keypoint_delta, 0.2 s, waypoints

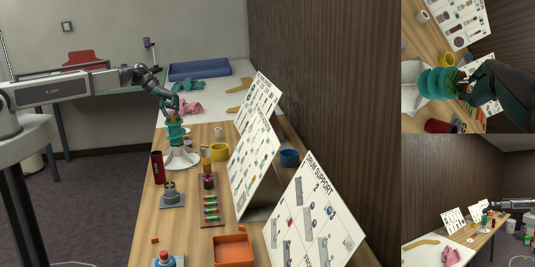R -179 573 1662, 6 88 -47, 100 -3 8, 1, tips 15 33 122, 15 65 123, 7 33 74, -8 29 67, -18 30 60. Base. Camera 1555, -4 37 93, 99 10 0

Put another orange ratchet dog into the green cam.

R499504499505500501496501500t501507498i501494499m500500500r500500498l501500502
